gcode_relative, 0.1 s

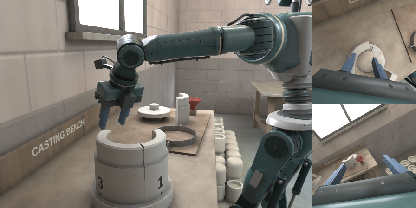R 278 -389 385, 82 52 -22, 48 -85 -20, 110. L 124 768 230, 43 2 -90, 3 -100 0, 49. Base. Camera -453 1074 434, 76 -60 -23, -62 -79 1

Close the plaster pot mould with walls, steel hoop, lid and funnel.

T2 G91 G1 X13.3 Y-19.0 Z0.4 A0.1 B0.1 C-1.7 S49.1
